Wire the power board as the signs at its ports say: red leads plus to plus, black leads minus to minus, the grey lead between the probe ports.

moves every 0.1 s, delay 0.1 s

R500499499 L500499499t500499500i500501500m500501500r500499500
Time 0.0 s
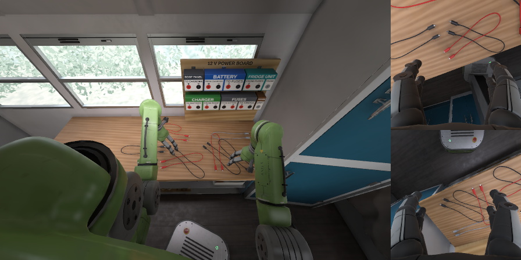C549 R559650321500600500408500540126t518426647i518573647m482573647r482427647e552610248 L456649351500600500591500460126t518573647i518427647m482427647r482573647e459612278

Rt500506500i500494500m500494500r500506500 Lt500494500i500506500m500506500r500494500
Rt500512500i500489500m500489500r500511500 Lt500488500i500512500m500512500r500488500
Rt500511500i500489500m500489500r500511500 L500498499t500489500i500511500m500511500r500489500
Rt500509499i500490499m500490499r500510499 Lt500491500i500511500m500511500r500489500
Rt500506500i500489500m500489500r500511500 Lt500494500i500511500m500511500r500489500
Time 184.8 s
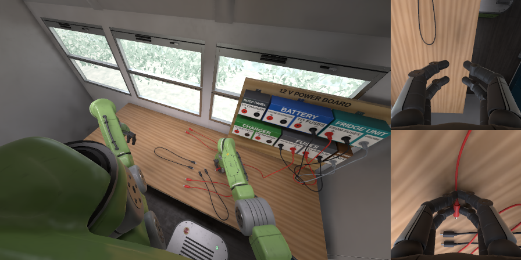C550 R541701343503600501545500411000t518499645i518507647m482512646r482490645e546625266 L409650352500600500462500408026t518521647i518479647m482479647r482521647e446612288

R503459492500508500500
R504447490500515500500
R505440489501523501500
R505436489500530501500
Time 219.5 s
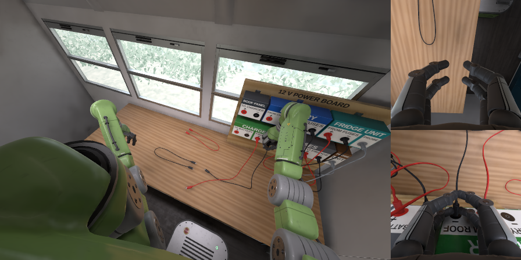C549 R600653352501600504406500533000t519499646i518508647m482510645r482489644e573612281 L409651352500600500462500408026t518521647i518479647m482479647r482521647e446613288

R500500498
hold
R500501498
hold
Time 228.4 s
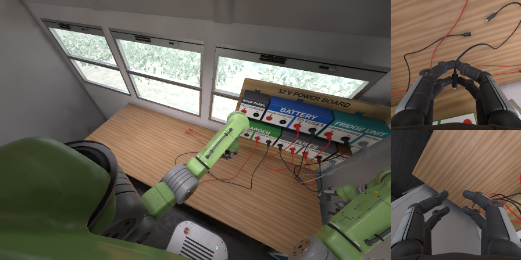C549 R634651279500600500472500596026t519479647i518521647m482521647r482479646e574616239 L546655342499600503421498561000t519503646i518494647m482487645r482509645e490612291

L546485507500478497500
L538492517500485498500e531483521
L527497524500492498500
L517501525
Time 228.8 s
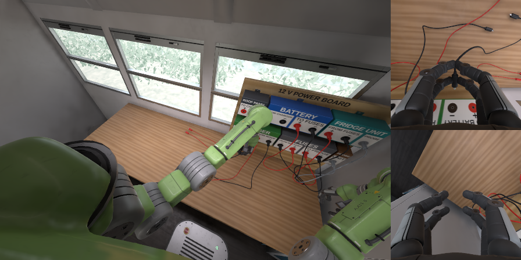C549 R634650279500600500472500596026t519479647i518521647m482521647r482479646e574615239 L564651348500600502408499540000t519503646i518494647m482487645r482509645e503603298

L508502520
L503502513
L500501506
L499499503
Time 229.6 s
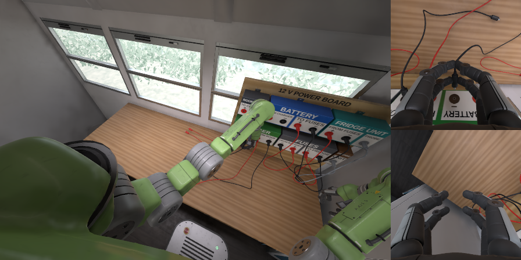C549 R634650279500600500472500596026t519479647i518521647m482521647r482479646e574615239 L566651354501600503408500540000t519503646i518494647m482487645r482509645e507601303

hold
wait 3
L498500499
hold
hold
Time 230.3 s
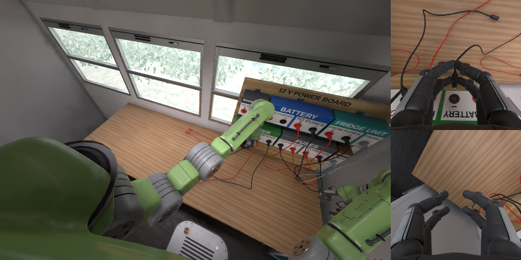C549 R634650279500600500472500596026t519479647i518521647m482521647r482479646e574615239 L566652354501600503408500540000t519503646i518494647m482487645r482509645e506601303

hold
L500499503500499500500
L502500508
L503501510
L503501510501499500500
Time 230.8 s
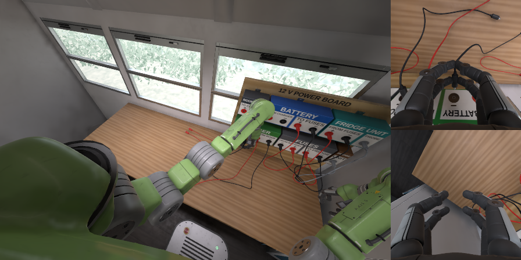C549 R634650279500600500472500596026t519479647i518521647m482521647r482479646e574615239 L567652356501600503408500540000t519503646i518494647m482487645r482509645e508600305

L503500510
L503499509
L502499507
L501499506
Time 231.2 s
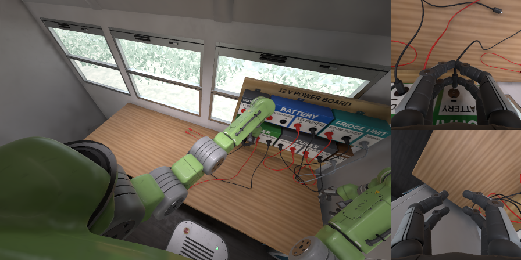C549 R634650279500600500472500596026t519479647i518521647m482521647r482479646e574615239 L569652360501600503408499539000t519503646i518494647m482487645r482509645e510598307

L501499505
L501499504500500499500
L500497502
L499495501
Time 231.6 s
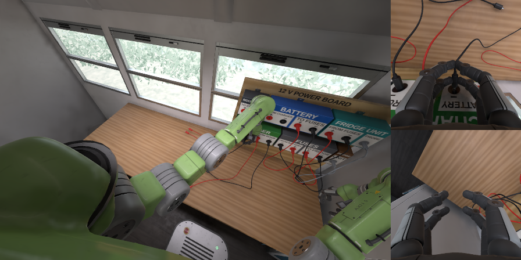C549 R634650279500600500472500596026t519479647i518521647m482521647r482479646e574615239 L570652362501600503408500539000t519503646i518494647m482487645r482509645e511596309

L499495501
L500497502m500552454
L500498503
L501498504
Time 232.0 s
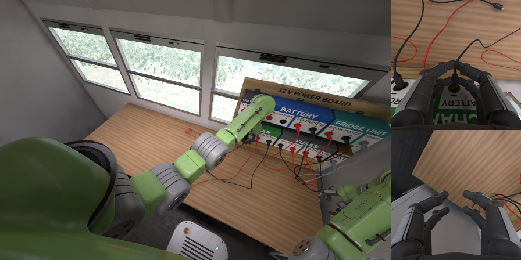C549 R634650279500600500472500596026t519479647i518521647m482521647r482479646e574615239 L570652363501600503408500539000t519503646i518494647m482487645r482509645e512596310

L501498507
L502497509
L502497509502500499500
L502497510503500498500
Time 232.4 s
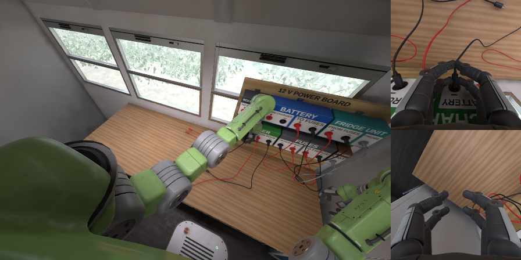C549 R634650280500600500472500596026t519479647i518521647m482521647r482479646e574615240 L571652365501600503408500539000t519503646i518494647m482488645r482509645e513594312

L502498508
L501498507
L501498506
L500498505500499500500
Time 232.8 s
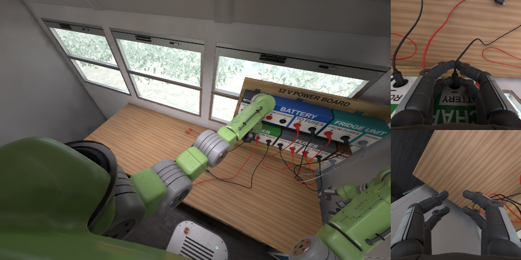C549 R634650280500600500472500596026t519479647i518521647m482521647r482479646e575616241 L571652366502600504408500540000t519503646i518494647m482488645r482509645e513595312

L500498504
hold
hold
hold
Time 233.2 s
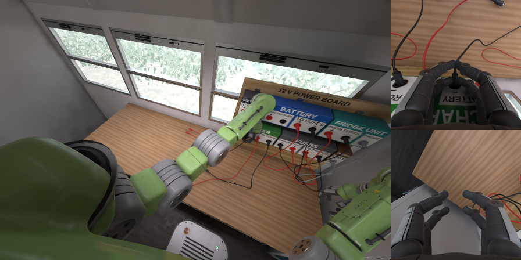C549 R634650280500600500472500596026t519479647i518521647m482521647r482479646e574615240 L571652365501600503408500539000t519503646i518494647m482488645r482509645e513594312

L499499503
L499499501
L498499500
hold
L498499499500500500500
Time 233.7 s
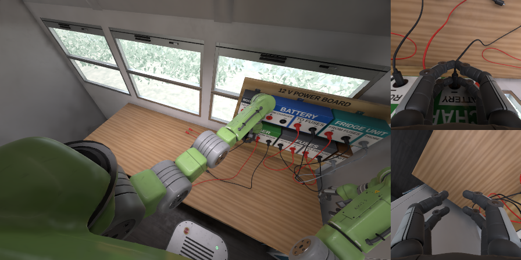C549 R634650279500600500472500596026t519479647i518521647m482521647r482479646e574615239 L571652364502600504408500539000t519503646i518494647m482488645r482509645e512595310

hold
hold
R497495497 L498498499t500462468i500553446m500551455r500451455
R496491494500499500500 Lt500473479i500543464m500542470r500461470
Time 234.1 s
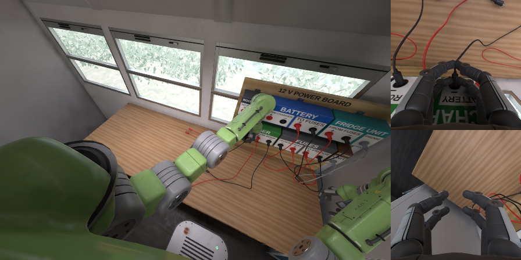C549 R634650279500600500472500596026t519479647i518521647m482521647r482479646e573615239 L570651364501600503408500539000t519503646i518494647m482488645r482509645e512595310

R496489494 L498497499t500497494i500514489m500517492r500487492
R496491495 L497496498t500516501i500488499m500494501r500509501
R497494496 L496491495t500518501i500483500m500491501r500512501
L494487489t500518502i500480502m500490501r500513502
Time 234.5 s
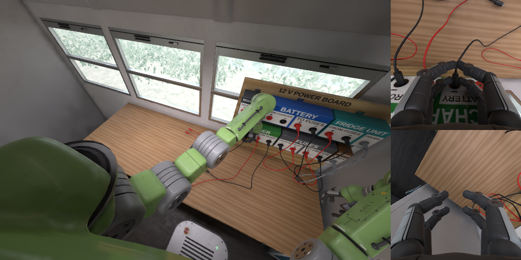C549 R633647277500600500471500596026t519479647i518521647m482521647r482479646e572612237 L570650363502600504408500539013t519516646i518487645m482484646r482515645e511595309

L490486480t500507501i500491501m500494501r500507501
L486488474t500500501i500498500m500498500e488510484
L481492478t500498500m500501500r500499500e486512485
L475496488t500498500r500499500e484511490
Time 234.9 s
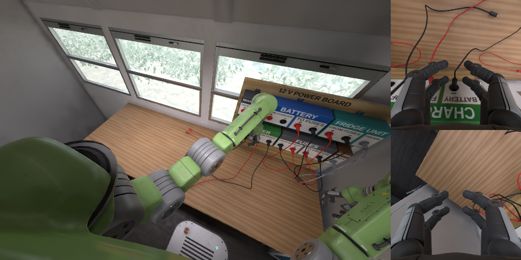C549 R633647277500600500471500596026t519479647i518521647m482521647r482479646e572612238 L565645355502600504408500539028t519522647i518478646m482478647r482522647e506599303

L466499502i500501500
L457500513
L450500523
L447499528
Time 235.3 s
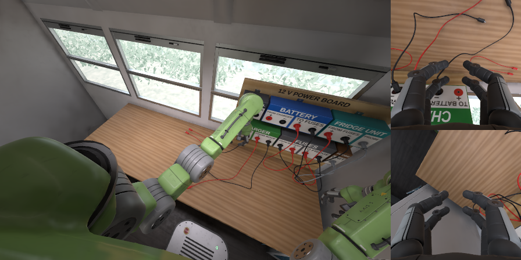C549 R633647277500600500471500596026t519479647i518521647m482521647r482479646e572612238 L546646361502600504408500539026t519521647i518479646m482479647r482521646e496603302

L450498527
L456498524
L464498519
L471499515
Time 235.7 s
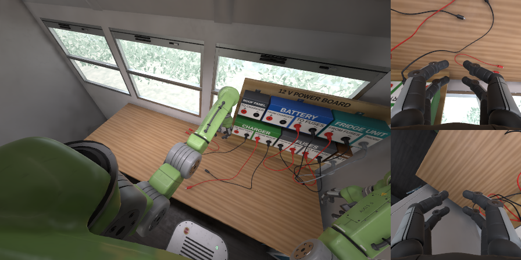C549 R633647277500600500471500596026t519479647i518521647m482521647r482479646e573612237 L531645370502600504408501539026t519521647i518479646m482479647r482521646e488604306

L480500510
L486500506
L493499503
L496499501
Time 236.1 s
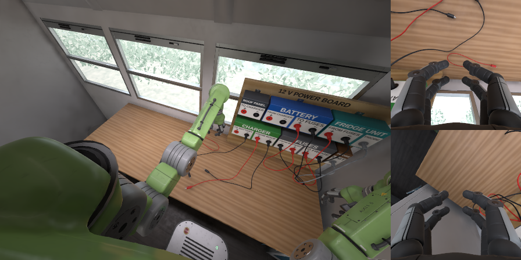C549 R633647277500600500471500596026t519479647i518521647m482521647r482479646e573612237 L525645373502600504408500539026t519521647i518479646m482479647r482521646e486604307

hold
hold
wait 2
B501501500
B508506500
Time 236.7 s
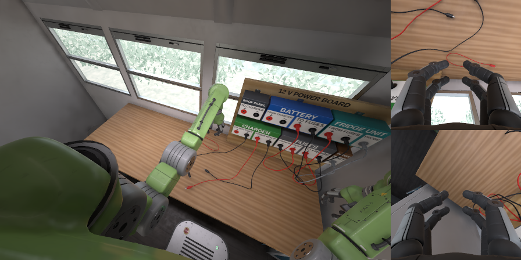C549 R633647277500600500471500596026t519479647i518521647m482521647r482479646e573612238 L525645373502600504408500539026t519521647i518479646m482479647r482521646e486604307

B519514500
B529522500
B531524500
B524519500
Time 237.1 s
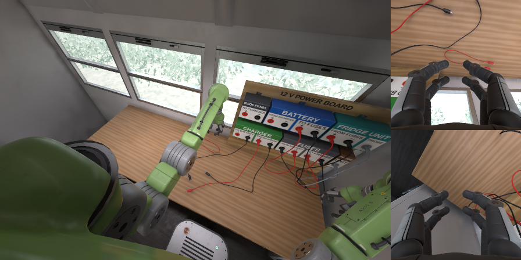C549 R633647278500600501471499596026t519479647i518521647m482521647r482479646e571612242 L524645375501600504408500539026t519521647i518479646m482479647r482521646e484604312

B512509500
R501499492
hold
hold
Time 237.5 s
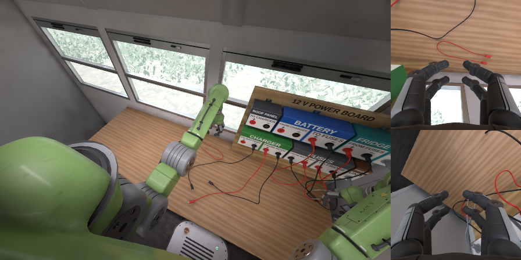C550 R633647275500600500471500596026t519479647i518521647m482521647r482479646e573612236 L525645372502600504408500539026t519521647i518479646m482479647r482521646e486604305

L500500500
hold
hold
hold
